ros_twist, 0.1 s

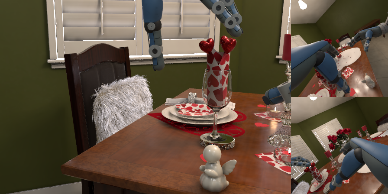R 749 -175 255, 14 94 -30, 96 -6 28, 154, tips 26 -17 196, 37 167 199, 7 168 200, -22 168 194. L 636 64 301, 38 -18 -91, -82 40 -42, 154, tips 26 17 196, 37 -167 198, 7 -169 199, -22 -168 194. Camera 276 -578 343, 34 91 -22, 94 -35 0

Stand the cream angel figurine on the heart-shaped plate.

right_twist: {linear: {x: 0.000, y: 0.000, z: 0.000}, angular: {x: 0.00, y: 0.00, z: 0.00}}
right_gripper: {position: 0.154}
right_thumb: {thumb_x: 0.000, thumb_y: 0.000, thumb_z: 0.000}
right_index: {index_x: 0.000, index_y: 0.000, index_z: 0.000}
right_middle: {middle_x: 0.000, middle_y: 0.000, middle_z: 0.000}
right_ring: {ring_x: 0.000, ring_y: 0.000, ring_z: 0.000}
left_twist: {linear: {x: -0.088, y: -0.122, z: -0.182}, angular: {x: 0.00, y: 0.00, z: 0.00}}
left_gripper: {position: 0.154}
left_thumb: {thumb_x: 0.000, thumb_y: 0.000, thumb_z: 0.000}
left_index: {index_x: 0.000, index_y: 0.000, index_z: 0.000}
left_middle: {middle_x: 0.000, middle_y: 0.000, middle_z: 0.000}
left_ring: {ring_x: 0.000, ring_y: 0.000, ring_z: 0.000}
